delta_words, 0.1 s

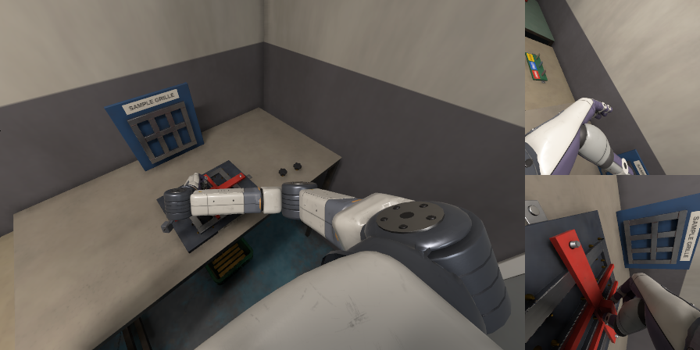R -201 588 448, 49 75 45, -67 0 74, 4, tips 15 32 124, 16 58 126, 7 45 63, -10 42 56, -22 42 51. L -459 182 231, -10 10 99, 97 -20 12, 96, tips 15 12 123, 21 -106 124, 4 -106 125, -13 -107 122, -28 -104 102. Base. Head -37 48. Camera 644, 0 74 67, 100 0 0

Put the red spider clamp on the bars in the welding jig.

R right 2 up 15 away 1 open 4t500496500i500504500m500500500r499500501l500500500 L right 0 B500500500 E501500
